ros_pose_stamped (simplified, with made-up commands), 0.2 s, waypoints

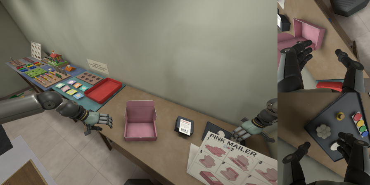R 428 -710 83, 0 0 -100, -33 94 0, 76, tips 0 -48 145, 23 47 147, 0 46 146, -23 46 147. L 432 208 197, 9 -49 -87, -18 85 -50, 65, tips 0 42 145, 23 -40 146, 0 -40 146, -23 -41 146. Base. Head 0 41. Camera 139 -1 737, 75 0 -66, 0 -100 0
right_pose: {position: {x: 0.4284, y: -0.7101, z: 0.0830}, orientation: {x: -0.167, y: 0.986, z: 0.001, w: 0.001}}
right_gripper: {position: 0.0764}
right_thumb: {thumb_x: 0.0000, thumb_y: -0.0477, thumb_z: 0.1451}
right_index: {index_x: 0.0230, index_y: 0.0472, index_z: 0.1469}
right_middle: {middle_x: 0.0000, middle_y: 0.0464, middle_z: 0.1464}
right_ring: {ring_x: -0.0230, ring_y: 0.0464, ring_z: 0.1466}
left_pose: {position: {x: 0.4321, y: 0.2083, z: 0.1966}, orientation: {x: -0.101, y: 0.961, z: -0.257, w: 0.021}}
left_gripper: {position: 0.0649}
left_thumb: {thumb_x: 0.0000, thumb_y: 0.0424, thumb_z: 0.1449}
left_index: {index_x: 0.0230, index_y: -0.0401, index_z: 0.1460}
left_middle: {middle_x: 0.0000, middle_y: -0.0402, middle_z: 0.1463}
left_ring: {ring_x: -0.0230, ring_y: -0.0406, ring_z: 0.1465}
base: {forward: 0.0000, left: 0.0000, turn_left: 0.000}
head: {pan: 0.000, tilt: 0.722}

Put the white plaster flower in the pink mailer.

right_pose: {position: {x: 0.4169, y: -0.7134, z: 0.0616}, orientation: {x: -0.164, y: 0.986, z: 0.002, w: -0.001}}
right_gripper: {position: 0.0642}
right_thumb: {thumb_x: 0.0000, thumb_y: -0.0397, thumb_z: 0.1451}
right_index: {index_x: 0.0230, index_y: 0.0397, index_z: 0.1469}
right_middle: {middle_x: 0.0000, middle_y: 0.0422, middle_z: 0.1464}
right_ring: {ring_x: -0.0230, ring_y: 0.0413, ring_z: 0.1466}
left_pose: {position: {x: 0.4318, y: 0.2080, z: 0.1967}, orientation: {x: -0.101, y: 0.961, z: -0.256, w: 0.022}}
left_gripper: {position: 0.0651}
left_thumb: {thumb_x: 0.0000, thumb_y: 0.0421, thumb_z: 0.1448}
left_index: {index_x: 0.0230, index_y: -0.0404, index_z: 0.1460}
left_middle: {middle_x: 0.0000, middle_y: -0.0406, middle_z: 0.1463}
base: {forward: 0.0001, left: 0.0002, turn_left: 0.000}
head: {pan: 0.000, tilt: 0.724}
